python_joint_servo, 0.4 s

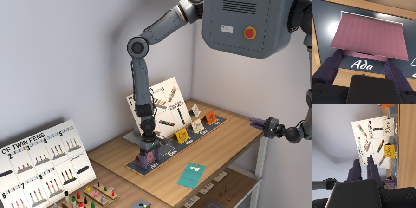R joints 10 12 -41 39 -71 39 52, 255 23 183, 0 100 0, 0 0 -100, 16. L joints -52 37 -41 72 10 -8 139, -193 333 27, 0 -10 -100, 100 -1 0, 89. Torso joints 786. Base. Camera -1274 -601 1004, 70 58 -42, 65 -76 1
right.servo_j([0.182, 0.209, -0.720, 0.684, -1.244, 0.683, 0.907])
right.gripper.move(0.016)
left.servo_j([-0.910, 0.648, -0.707, 1.263, 0.172, -0.139, 2.419])
left.gripper.move(0.089)
torso.move(0.786)
base.move(0.000, 0.000, 0.000)

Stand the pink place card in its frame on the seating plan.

right.servo_j([0.182, 0.210, -0.720, 0.686, -1.244, 0.682, 0.907])
left.servo_j([-0.909, 0.648, -0.706, 1.261, 0.170, -0.137, 2.420])
left.gripper.move(0.094)
